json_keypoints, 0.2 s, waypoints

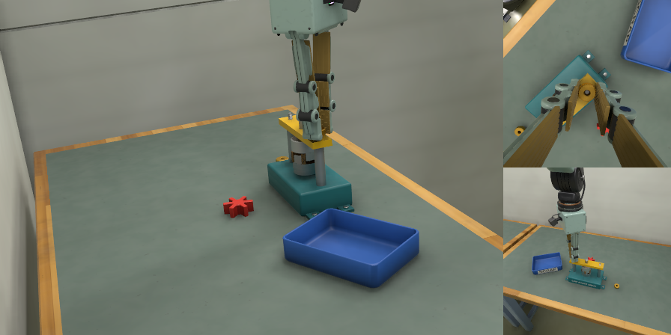R 780 0 160, 0 0 -100, 78 63 0, 26. Camera 1197 1045 510, -25 -90 -35, -95 30 -10
{"arm": {"points": [779.8, -0.9, 280.4, 761.8, -14.8, 160.3, 797.7, 14.2, 160.5]}}

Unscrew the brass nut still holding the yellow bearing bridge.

{"arm": {"points": [780.3, -0.4, 282.0, 771.2, -16.9, 162.0, 789.6, 16.1, 162.0]}}
